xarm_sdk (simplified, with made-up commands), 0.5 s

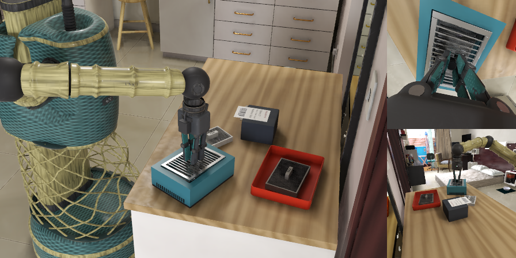R 741 -235 99, 3 -3 -100, 99 -16 3, 17. Camera 1345 -1212 943, -44 71 -55, 85 53 1
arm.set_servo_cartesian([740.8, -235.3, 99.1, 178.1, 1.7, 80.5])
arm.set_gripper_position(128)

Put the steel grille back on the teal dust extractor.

arm.set_servo_cartesian([740.3, -235.3, 90.2, 180.5, 0.2, 80.6])
arm.set_gripper_position(1)
